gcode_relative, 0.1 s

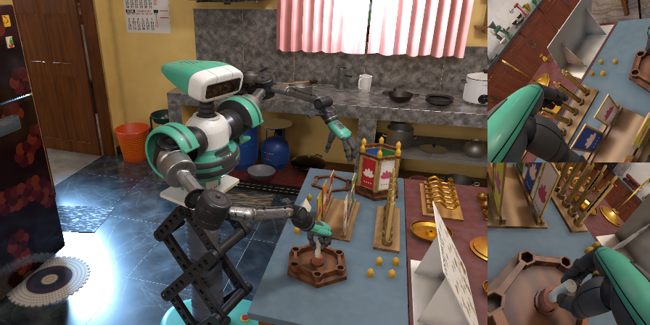R 461 66 101, -2 10 -99, 57 82 7, 12, tips 16 33 125, 21 62 127, 4 58 125, -10 40 66, -21 39 60. L 389 396 332, -1 -1 -100, -97 26 0, 96, tips 15 12 123, 21 -106 124, 4 -106 125, -13 -107 122, -28 -104 102. Base. Camera 982 -1200 1031, -51 76 -40, 84 55 -2

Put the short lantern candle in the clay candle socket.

T1 G91 G1 X0.1 Y-0.1 Z-4.4 A0.0 B0.0 C0.0 S0.0
